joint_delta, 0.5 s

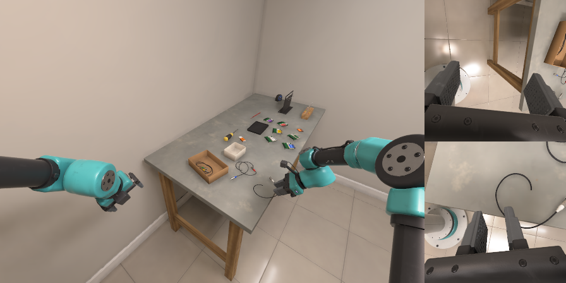R joints 0 46 90 35 45 70, 656 -150 84, 8 69 -72, 99 -10 1, 28. L joints 29 -7 136 147 -16 55, 370 391 240, 45 13 -88, 79 -52 33, 94. Camera 56 20 719, 80 19 -56, 23 -97 0

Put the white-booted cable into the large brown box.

R492517504519467500500 L500500500499499501500
